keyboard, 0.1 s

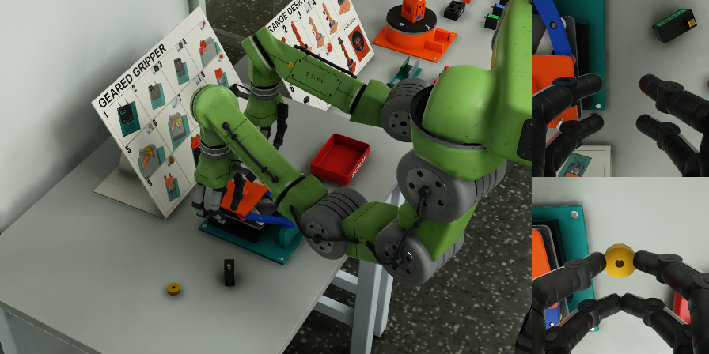R -6 1174 1389, 0 100 0, 51 0 86, 19, tips 18 -17 147, 18 17 147, -18 6 142, -18 -6 142. L -95 1160 1190, 0 100 0, -49 0 -87, 27, tips 19 22 146, 18 -22 147, -18 -21 146, -18 22 146. Base. Camera 2130, 0 67 74, 100 0 0

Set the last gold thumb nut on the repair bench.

R> d12 f11 w17 x15 L> d9 f1 w21
